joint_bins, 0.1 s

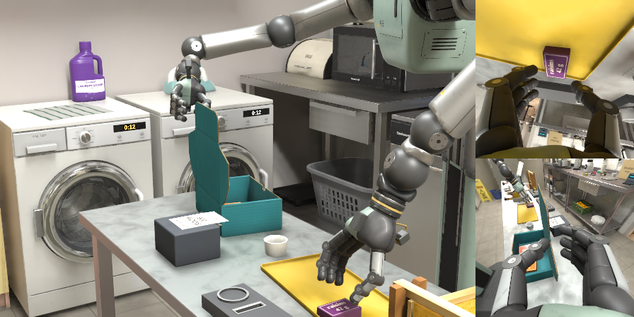R joints 62 41 -67 60 -63 51 105, 621 -140 267, -1 96 -30, 100 3 7, 16, tips 0 -17 145, 23 16 146, 0 16 146, -23 16 146. L joints 73 98 -124 110 -12 -18 22, 367 544 68, 46 6 -88, -39 91 -14, 54, tips 0 37 145, 23 -35 147, 0 -36 147, -23 -35 146. Torso joints 853. Base. Camera 645 1621 584, -8 -97 -25, -100 9 -1

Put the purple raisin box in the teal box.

128 128 128 127 128 128 128 33 128 128 128 128 128 128 128 128 128 128 128 128 125 121 124 125 134 123 136 111 128 128 128 128 128 128 128 128 128 128 128 128 128 128 128 128
